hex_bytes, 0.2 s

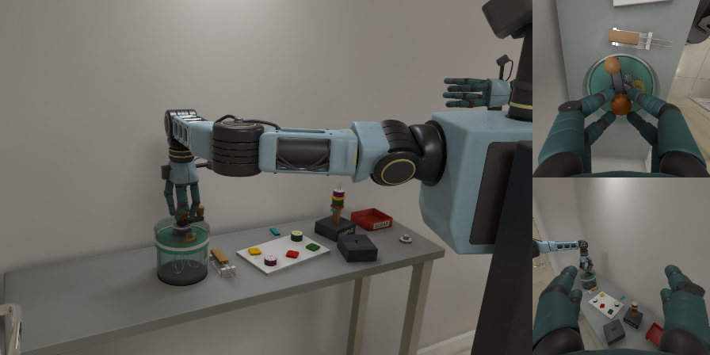R 473 171 1221, -96 7 28, 27 -2 96, 112, tips 19 -66 131, 19 66 131, -19 66 131, -19 -66 131. L -185 476 1098, 0 100 0, 54 0 -84, 14, tips 19 15 131, 19 -16 131, -19 -15 131, -19 16 131. Base. Camera 648, 2 33 95, 100 -5 0

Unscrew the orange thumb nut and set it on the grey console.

8008008008008008000008008008008008008008008008008008008007F77F780E800800800F068007D480080081E8008008258018007E2800800800800
